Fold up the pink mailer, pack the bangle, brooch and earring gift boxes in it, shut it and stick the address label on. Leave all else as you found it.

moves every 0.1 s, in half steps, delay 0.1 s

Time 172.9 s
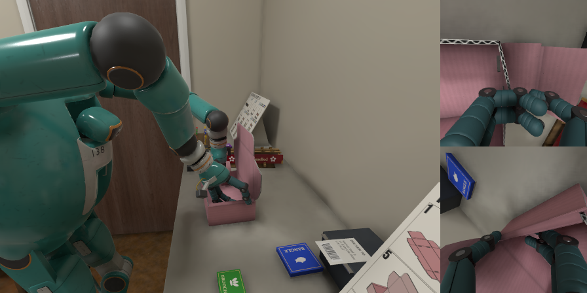C519 R512590387561579504428552546040t500471646i512531648m488526646e472493329 L499597440501599517487483598000t500531629i512523593m488522591e455526488

R500492496492490496500t500505499i500485497
R500496496492490496500
R500502498494492498500i500484496
R500506498t500506499i500483496
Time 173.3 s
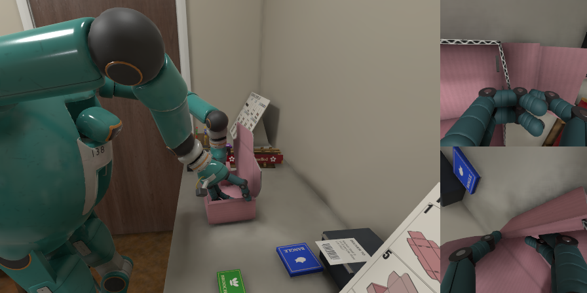C519 R512588387563577506428556540041t500471646i512531648m488526646e471492329 L499597440502598517487483598000t500531629i512523593m488522591e455526488

R502510498496496500500t500507498i500482495
R502512496t500508498i500482495
R500516496494494498500t500509498i500481495
R500518496490488496500
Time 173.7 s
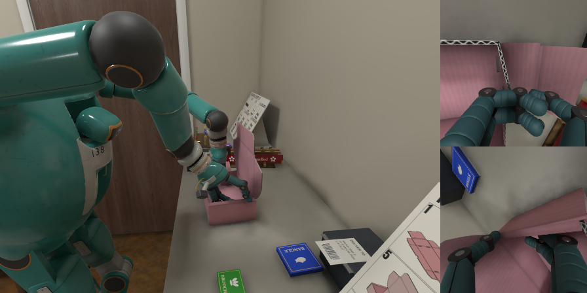C519 R512590387564577506428557539042t500469646i512530648m488526646e472493329 L499597440502598517487483598000t500531629i512523593m488522591e455526488

R498518498490484496500t500511497i500480494
R498518498490484496500t500512497
R500516496492486496500t500514496i500481494
R500510496492490498500t500517496
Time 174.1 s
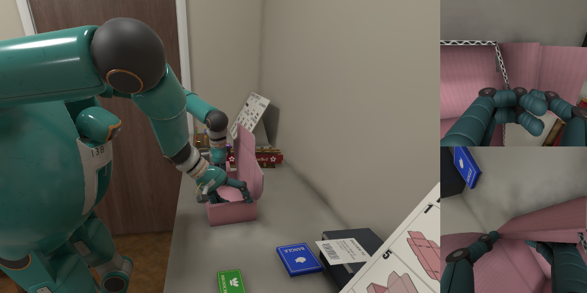C519 R511591387567574509428562531043t500466646i512527646m488526646e472495329 L499597440502598517487483598000t500531629i512523593m488522591e455526488

R502504496t500518496
R502496498t500519496
R500494496496494502500t500520496
R500496496494492500500t500520495i500481494
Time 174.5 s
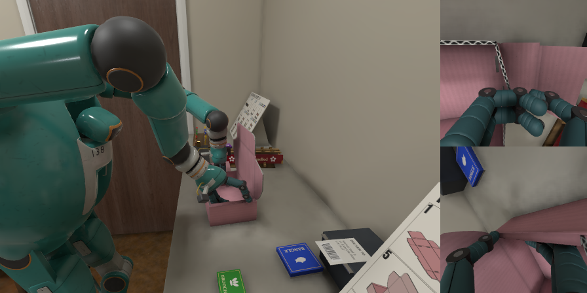C519 R512590387568573509428563529042t500468646i512528647m488526646e472494329 L499597440501598517487483598000t500531629i512523593m488522591e455526488

R500502496492492500500t500520495i500480494
R498508496494492500500i500479494
R498512496494492500500t500520495i500478494
R498516496494492500500i500477493
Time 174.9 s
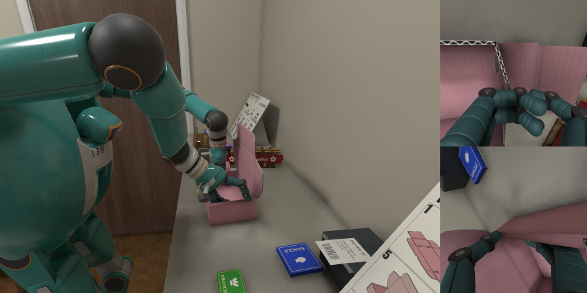C519 R512590387569572511428565526040t500471646i512530647m488526646e472494328 L499597440502598517487483598000t500531629i512523593m488522591e455526488

R498518496492492500500i500476492
R498522498492492500500t500520494i500475492
R498528498492492502500
R500530496t500522494i500475492
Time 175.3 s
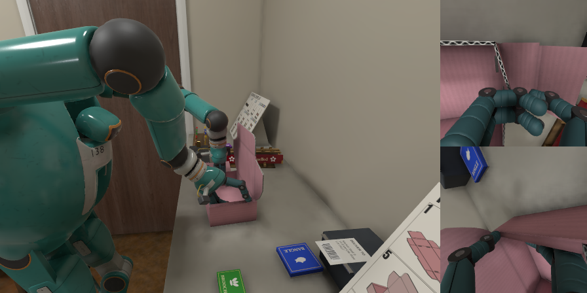C519 R512591387570570511429567523041t500470646i512529647m488526646e472495329 L499597440502598517487483598000t500531629i512523593m488522592e455526488

R500532496494494504500i500475492
R500534496t500524493
R500536496i500474492
Rt500525493
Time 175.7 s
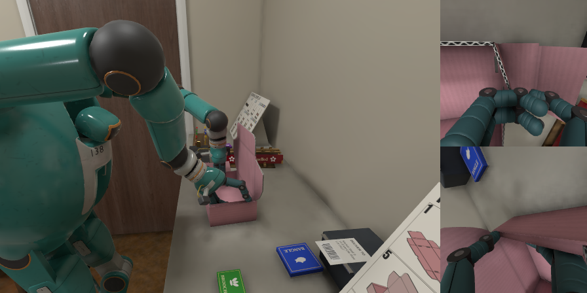C519 R512591387570570511429567522041t500469646i512528647m488526646e472496329 L499597440501598517487483598000t500531629i512523592m488522592e455526488

Rt500526493
Rt500528492
Ri500474491
R500532498498498506500t500525493i500478493m500504501
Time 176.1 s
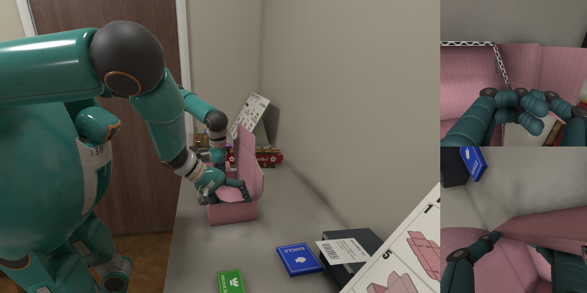C519 R511591387570570511429567522041t500468646i512527647m488526646e472496329 L499598440501599517487483598000t500531629i512523592m488522592e455526488

R498526502503506512500i500479493
R496512508507514516500m500503500
R495490514509520520500i500482494e497474516
R493474520509524522500i500488495
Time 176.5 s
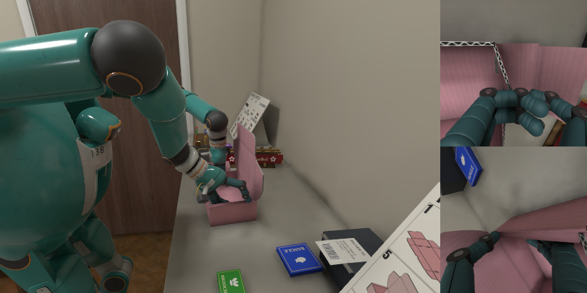C519 R512591387567574508428562532037t500470646i512519644m488529647e472496329 L499598440501599517487483598000t500531629i512523592m488523591e455526488

R489468523509526522500t500521493i500494497
R489476517509528524500t500507497i500504501
R493480514511530523500t500485504i500514504
R493486514509530522500t500479506i500518505
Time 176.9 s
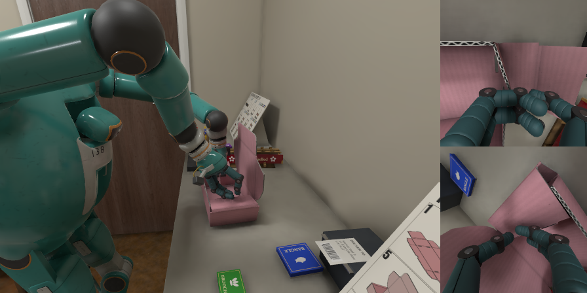C519 R509584391556583501428547551013t500491639i512512641m488530646e471489332 L499597440502598517487483598000t500531629i512523593m488522591e455526489

R491490516509530522500t500481505i500515504
R491490516509530522500t500489502
R491492514509530520500t500495501i500505501
R491492512509530520500
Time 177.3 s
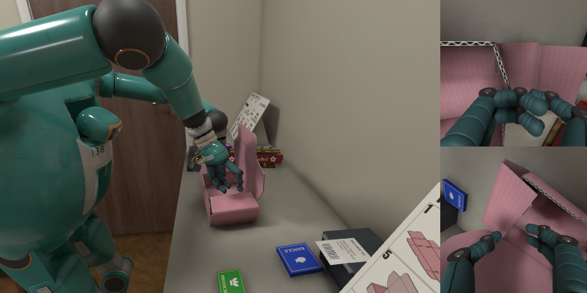C519 R507581394541591496436532569041t500470645i512528646m488530646e471487334 L499597440502598517487483598000t500531629i512523593m488522591e455526488

R491492512509530522500
R493492514509530522500
R493492512507530520500
R491492512507530520500
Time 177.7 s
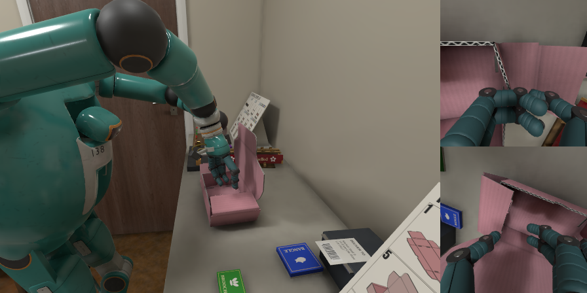C519 R505578397526597495449518584043t500469645i512530646m488530646e471488336 L499597440502598518487483598000t500531629i512523593m488522591e455526488

R491492512509530520500e502504506
R493494512509530520500
R493494514509530520500
R493514514507526520500
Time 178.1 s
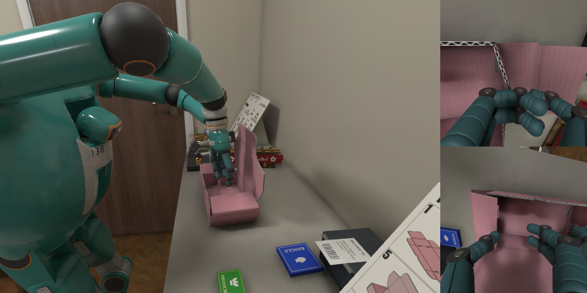C519 R502576399510599497468506595044t500469645i512530646m488530646e472489337 L499597440502598517487483598000t500531629i512523593m488522591e455526488

R496548510505520514500
R498568508504512508500
R500562506
R502542502
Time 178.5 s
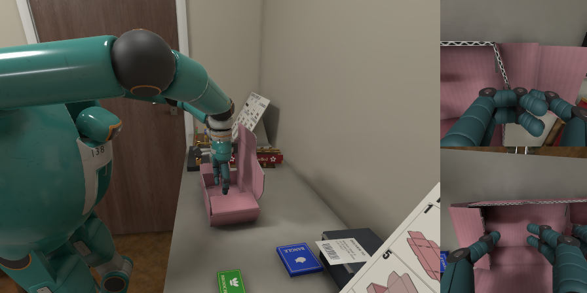C519 R501586402500600499480501598044t500469645i512530646m488530646e473497339 L499597440502598517487483598000t500531629i512523593m488522591e455526488

R502522502
hold
hold
hold
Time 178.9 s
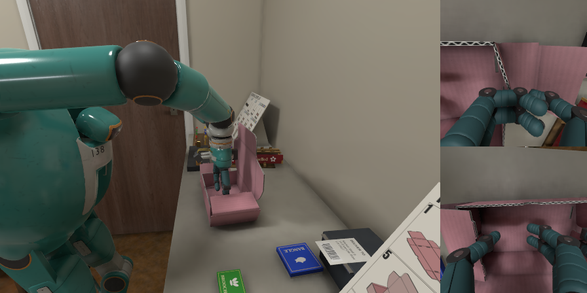C519 R501590402500600500480500598044t500469645i512530646m488530646e473501340 L499597440502598517487483598000t500531629i512523593m488522591e455526488

hold
hold
R502502498
hold
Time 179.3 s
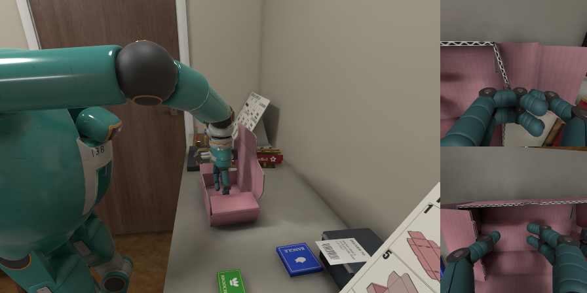C519 R501590402500600500480500598044t500469645i512530646m488530646e473501340 L499597440502598517487483598000t500531629i512523593m488522591e455526488

hold
hold
R502476502t500501500e500480500
R502450504t500508498i500495499m500494499e498462496 L498518500
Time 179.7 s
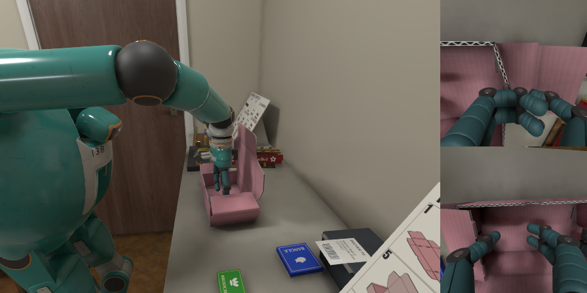C519 R501589402500600499480501598044t500469645i512530646m488530646e473501340 L499597440502598517487483598000t500531629i512523593m488523591e455526488

R502422502502500500500t500503500i500497500m500497500e495452488 L498518498
R504412496506500500500t500507498i500495499m500495499e491450474
R522424469516498495500t500515495i500488497m500488497 L498518498
R535452442528498493500t500502500i500499500m500499500 L498518498
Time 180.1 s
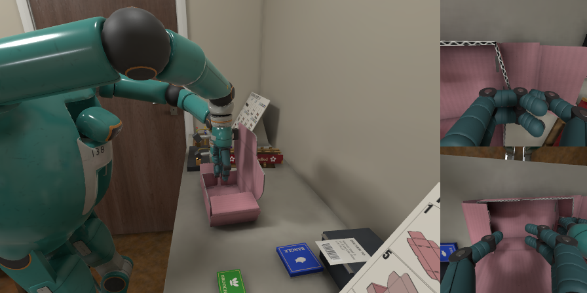C519 R502572401501600503480497598034t500475644i512526646m488525646e472491336 L499597439502598517487483598000t500531629i512523593m488523591e455526488

R544472426534498492500t500495502i500502501m500502501 L498518496502498502500
R544482424537496490500m500506502 L498518498
R542490426536494492500
R537494430536494494500i500501501e460530406
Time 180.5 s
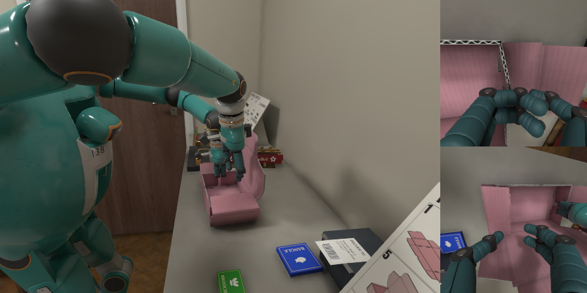C519 R511565386508595529477474594034t500474645i512525646m488525646e467490312 L499597439502599517486483598000t500531629i512523593m488523590e455526488

R529504433538496498500e460538420
R521514439538494502500e463550434
R517526447538492506500e470560451
R512536455538492508500
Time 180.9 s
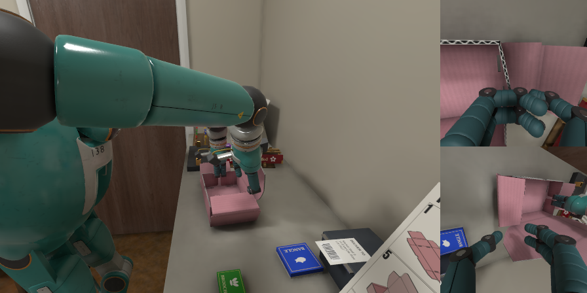C519 R517566372507584554473449582036t500473645i512526647m488526646e458499294 L499597439502598517486483598000t500531629i512523593m488523590e455526488

R507552470536492506500
R505564484536492506500
R500564496528494505500
R502548502520496503500
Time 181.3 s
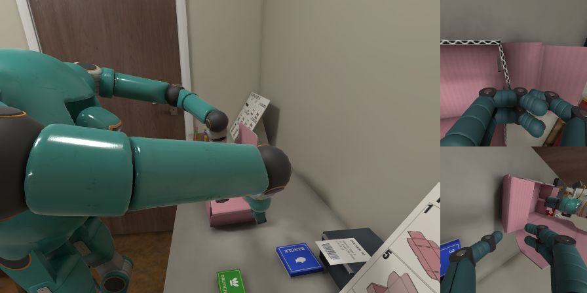C519 R518578367500567575472428564036t500473645i512526647m488526646e455516290 L499597439502599517486483598000t500531629i512523593m488523590e455526488

R502524504
R500510502
R500502500500500500500
hold
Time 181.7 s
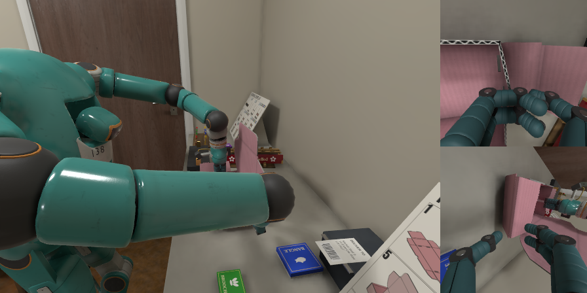C519 R517582367498562579472424559036t500473645i512526647m488526646e454523291 L499597439502599517486483598000t500531629i512523593m488523590e455526488

R502504504498500500500
R501512518488502499500
R498520536478504497500e517472513
R496522546472506495500e523460521
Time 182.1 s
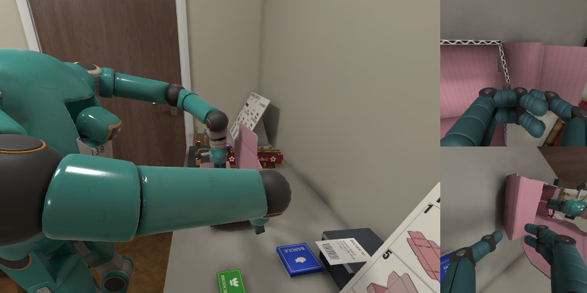C519 R517584370499566575472428563036t500473645i512526647m488526646e455523292 L499597439502598517486483598000t500531629i512523593m488523590e455526488

R494520548468508494500
R494508546466508494500
R494502542464508494500
R496496538464508492500
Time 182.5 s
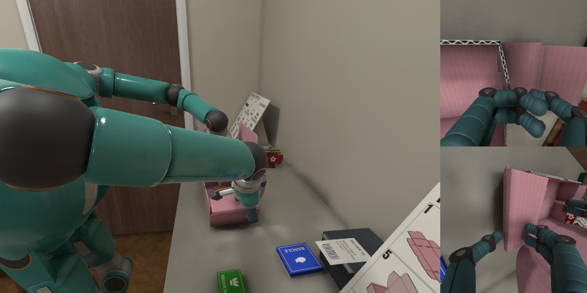C519 R516587380506582557473446580036t500473645i512526647m488526646e461513298 L499597439502598517486483598000t500531629i512523593m488523590e455526488

R496496536464508492500
R499498530464508492500e529440569
R499500522462510494500
R501502514462510494500t500501500
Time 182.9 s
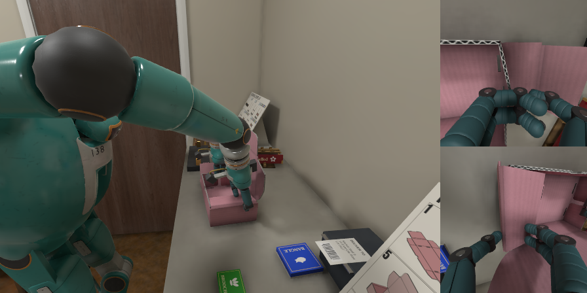C519 R515586386514593533475471592037t500472646i512526647m488526646e467500310 L499597439502598517486483598000t500531629i512523593m488523590e455526488

R502506510464508492500
R502506506466502490500
R502506504470496491500
R500506502477486487500
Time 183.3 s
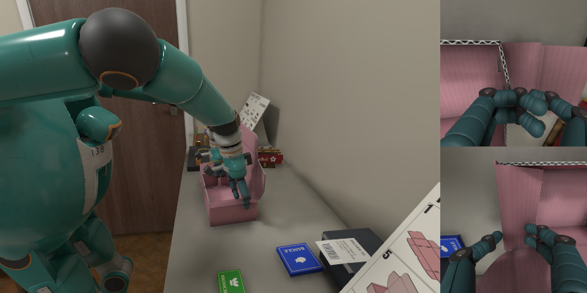C519 R515587387521598508477497597036t500473646i512526647m488526646e471493325 L499597439502598517486483598000t500531629i512523593m488523590e455526488

R496506500483474483500
R496506498487468483500
R498506500487468485500e499486512
R498508498485470485500
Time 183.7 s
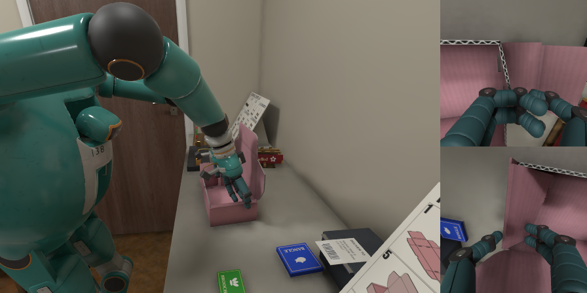C519 R514588387532595501460513591036t500473646i512526647m488526646e471491330 L499597439502598517486483598000t500531629i512523593m488523590e455526488

R500508498487468483500
R502508498487468483500
R502508496487468483500i500499499
R502510494487470483500
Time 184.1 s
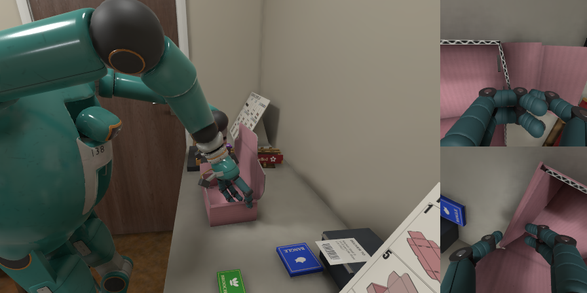C519 R514590387543590500442528577036t500473646i512527647m488526646e471489332 L499597439502599517486483598000t500531629i512523593m488523590e455526488

R504510494485470483500i500498499
R506508494485468485500
R506508494487470485500i500497500
R504506492489474485500
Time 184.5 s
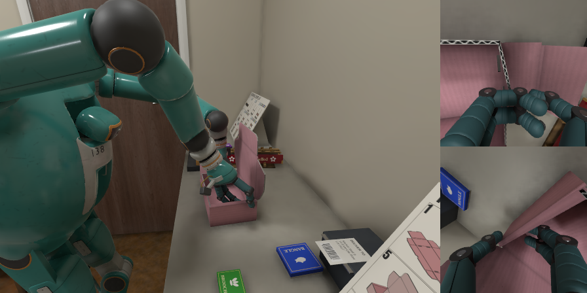C519 R515591386554584503430542558037t500473646i512528646m488526646e471489333 L499597439502599517486483598000t500531629i512523593m488523590e455526488

R502506492491480488500
R502506492492484492500i500496500
R502506492494488494500i500495500
hold
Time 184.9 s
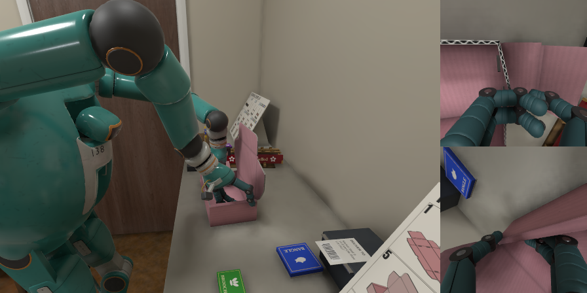C519 R514591386560580507426551544037t500473646i512528647m488526646e471489332 L499597439502599517486483598000t500531629i512523593m488523590e455526488

Ri500494500
hold
Ri500493499
R504504492
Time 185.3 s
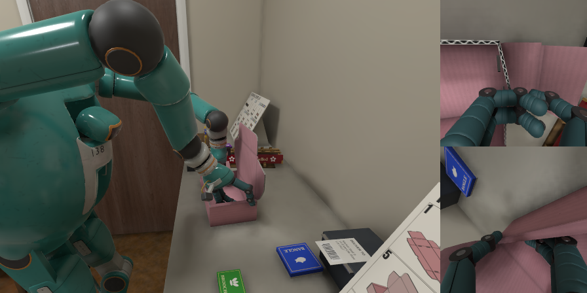C519 R514591386560580507426552543038t500472646i512528647m488526646e471489331 L499597439502599517486483598000t500531629i512523593m488523590e455526488

R502500494496498500500i500493499
R498494496496496498500i500493499
R498492496496494496500
R500492496494492496500t500502499i500492498
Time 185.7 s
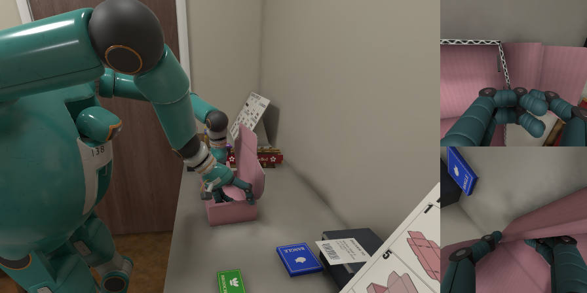C519 R514590386561579508426553541038t500472646i512528647m488526646e471489331 L499597439502599517486483598000t500531629i512523593m488523590e455526488

R500494498492490494500i500491498e500488506
R500496500494488494500
R500500498492484494500t500503499i500490497
R500504496490482492500t500502499i500493498
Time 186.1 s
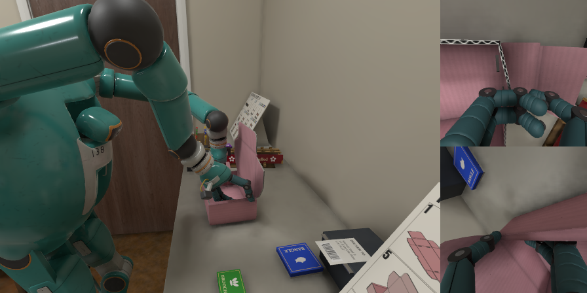C519 R513589386564576510426558533039t500471646i512528647m488526646e471487332 L499597439502599517486483598000t500531629i512523593m488523590e455526488

R500508496490482492500t500505499i500494498m500497499
R502508494492484494500t500507499i500493498m500496499
R502506494
Rt500506499
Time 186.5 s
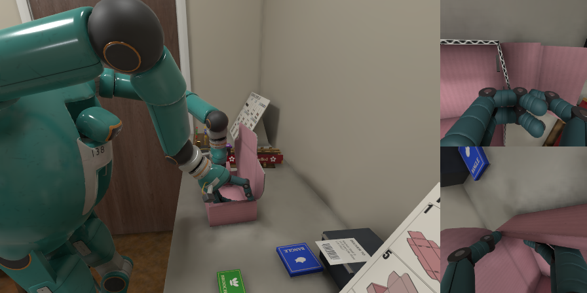C519 R513590386567573514426564521038t500472645i512531647m488523646e471488331 L499597439502599517486483598000t500531629i512523593m488523590e455526488

R502502494496498500500
hold
R502504494
R502508494
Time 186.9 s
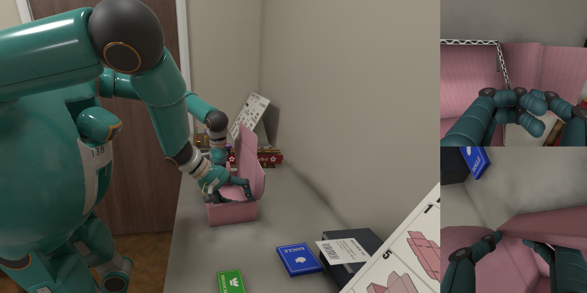C519 R513590387567573515426564520037t500473645i512531647m488522646e471489331 L499597439502599517486483598000t500531629i512523593m488523590e455526488

R502510494498498500500
R502514494
R502518494
R502522494496498502500
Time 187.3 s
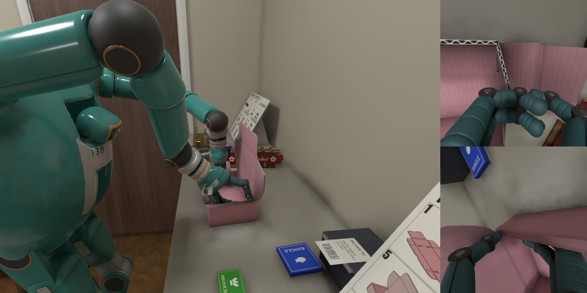C519 R513590387568572515427565520038t500471645i512530647m488522646e471489331 L499597439502598517486483598000t500531629i512523593m488523591e455526488

R502528494496496500500
R504530494 L498518502
R504532492
R506534492
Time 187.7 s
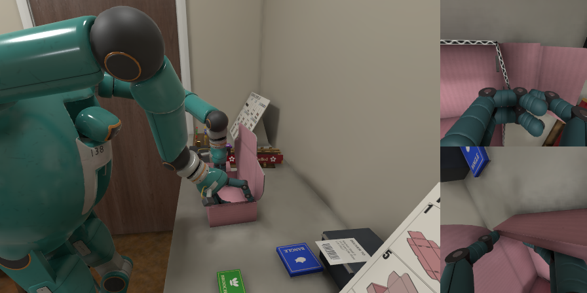C519 R513591387570570516428567518040t500467645i512526646m488522646e472491331 L499597439502599517486483598000t500531629i512523593m488522591e455526487

R506536492
hold
hold
hold
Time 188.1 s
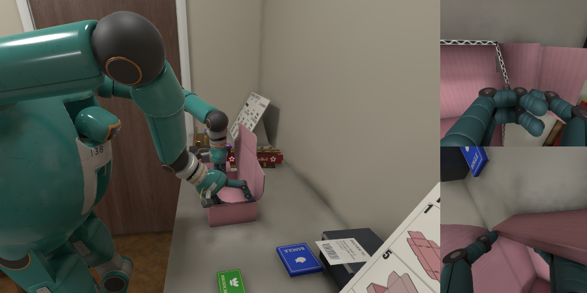C519 R512592387571569516429568518041t500465645i512524645m488522646e472493332 L499597439501599517486483598000t500531629i512523593m488522591e455526487

R509530488499506512500
R507528488503514516500
R507528488505516518500
R506528490505516518500
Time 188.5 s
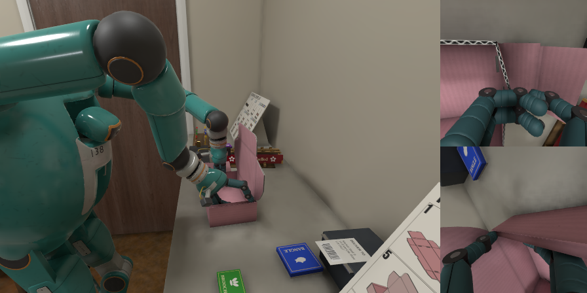C519 R513592387570571513429566523042t500464645i512524646m488522646e472493332 L499597439501599517486483598000t500531629i512523593m488522591e455526487

R504526494507514516500
R502526496507514516500
hold
R500526496501504512500
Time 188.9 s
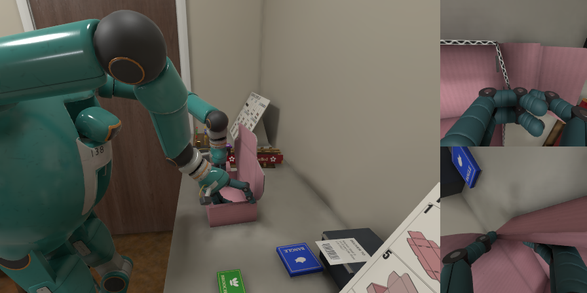C519 R513592386567574509428561533042t500463646i512523645m488522646e472492332 L499597439501599517486483598000t500531629i512523593m488522591e455526488

R500524498
hold
hold
R500520500503508512500
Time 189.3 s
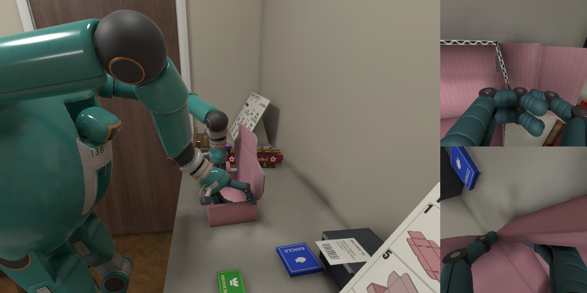C519 R513592386566575509428560534042t500463646i512523645m488522646e472492332 L499597439502599517486483598000t500531629i512523593m488522591e455526488

R500516504507518518500e500498510
R500508506509520518500e500490510
R500498506509518516500e498486506
R500490506507514512500t500513498i500498500m500498500
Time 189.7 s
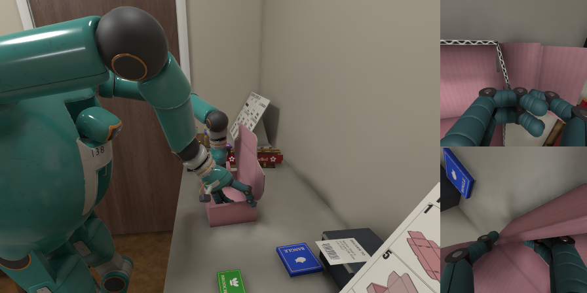C519 R514593386561579504428552546038t500467646i512522645m488522646e472491333 L499597439502598517487483598000t500531629i512523593m488523591e455526488

R500484506506508508500i500496500
R498486504504504506500t500510498i500494499m500497500
R498490502t500510498m500496499
R498496502t500510498i500493498m500495499
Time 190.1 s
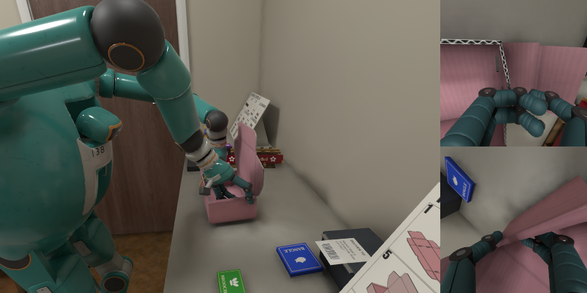C519 R514589386557582504429547552030t500474645i512522646m488520646e471488333 L499597439502598517486483598000t500531629i512523594m488523591e455526488

Rt500506499i500495499m500498500
Rt500504499i500496499
Rt500503500i500497500m500502501
R500504502t500502500i500498500m500503501
